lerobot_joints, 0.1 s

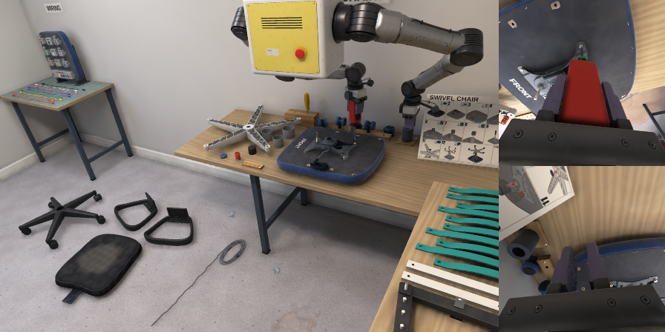R joints 60 54 -110 97 61 -51 -33, 396 -330 817, -1 0 -100, -100 -2 1, 18. L joints 44 3 -87 94 44 -92 57, 334 -101 893, 0 -1 -100, -52 -85 1, 42. Torso joints 485. Base. Camera -1225 -672 1640, 67 53 -52, 55 -82 -14
{"right_j1.pos": 59.5, "right_j2.pos": 53.8, "right_j3.pos": -109.9, "right_j4.pos": 97.3, "right_j5.pos": 60.5, "right_j6.pos": -50.9, "right_j7.pos": -33.4, "right_grip.pos": 19, "left_j1.pos": 44.2, "left_j2.pos": 3.4, "left_j3.pos": -87.1, "left_j4.pos": 93.9, "left_j5.pos": 44.5, "left_j6.pos": -92.1, "left_j7.pos": 56.8, "left_grip.pos": 44, "t1.pos": 484.7, "forward.pos": 0.0, "left.pos": 0.0, "turn_left.pos": 0.0}

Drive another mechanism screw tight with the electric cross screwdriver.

{"right_j1.pos": 59.5, "right_j2.pos": 53.8, "right_j3.pos": -109.9, "right_j4.pos": 97.3, "right_j5.pos": 60.5, "right_j6.pos": -50.8, "right_j7.pos": -33.4, "right_grip.pos": 19, "left_j1.pos": 44.2, "left_j2.pos": 3.5, "left_j3.pos": -87.0, "left_j4.pos": 93.9, "left_j5.pos": 44.5, "left_j6.pos": -92.0, "left_j7.pos": 56.7, "left_grip.pos": 34, "t1.pos": 484.7, "forward.pos": -0.1, "left.pos": 0.1, "turn_left.pos": 0.0}
